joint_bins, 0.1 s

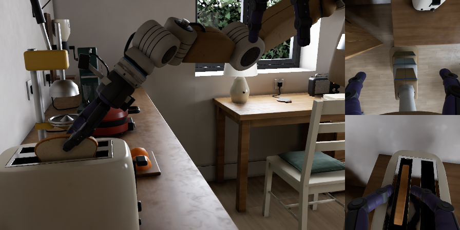R joints 58 1 -39 54 -23 -58 144, 674 -107 224, 71 8 -70, 11 -99 0, 28, tips 0 -23 146, 0 22 146. L joints 138 -10 -112 82 -65 51 -86, 347 14 404, 0 0 -100, 0 -100 0, 126, tips 0 75 146, 0 -74 147. Torso joints 697. Camera 599 473 412, -19 -95 -25, -98 20 -2

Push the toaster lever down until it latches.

123 131 133 144 120 119 131 57 128 128 128 128 128 128 128 128 128 128 128 128 128 255 128 128 128 128 128 128 128
